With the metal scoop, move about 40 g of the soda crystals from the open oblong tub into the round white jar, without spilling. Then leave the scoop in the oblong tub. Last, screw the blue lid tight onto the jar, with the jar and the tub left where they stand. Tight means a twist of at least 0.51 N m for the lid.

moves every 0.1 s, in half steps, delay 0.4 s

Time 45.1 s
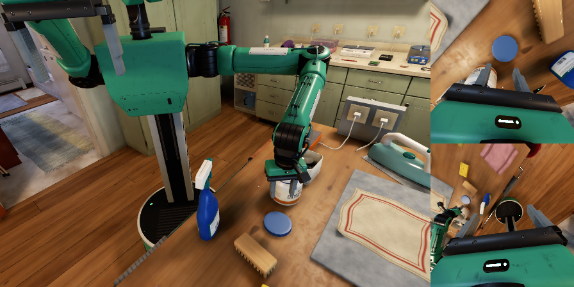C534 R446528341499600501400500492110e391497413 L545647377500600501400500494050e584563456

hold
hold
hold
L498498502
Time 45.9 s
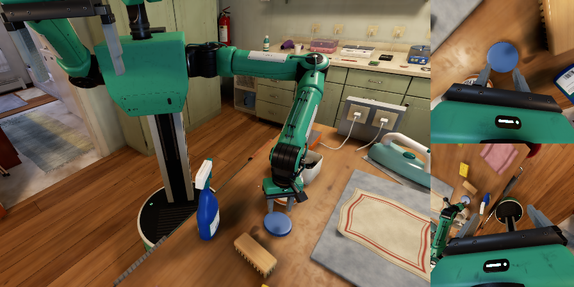C534 R446528341500600501400500492110e391497413 L544657376500600500400500492050e582566453

L508440522500510500500
Re511510494 L510420534500516500500e516474542
L517418548500524500500
L522428563500530498500
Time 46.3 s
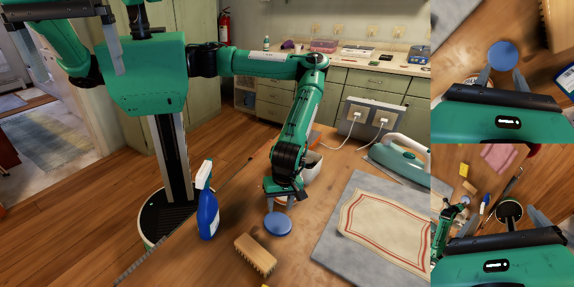C534 R446528341500600501400500492110e391497413 L545654377500600500400500494050e583565455

L529446579502536498500
L534460588502542500500
L536476595502548500500
L538486597500548498500
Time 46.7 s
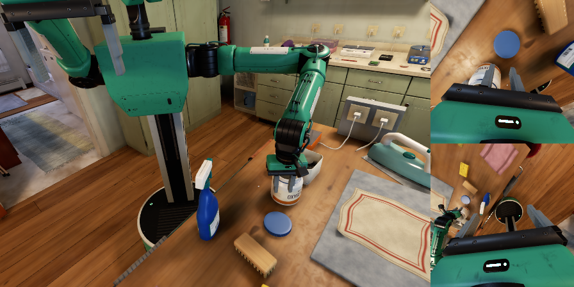C534 R446528341500600501400500492110e391497413 L549638386501600499401501511034e588561469

L538494599500548498500
L536498597502548498500
L533504590502544498500
L531508580502538500500e485518589
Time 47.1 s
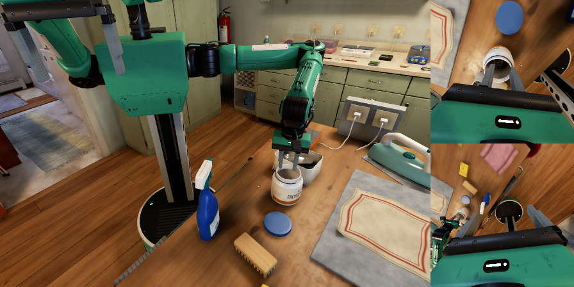C534 R447528341500600501400500492110e391497413 L557632405500600499410501543034e591563492

L523510560500528500500
L513506537500520500500
L504502519
hold
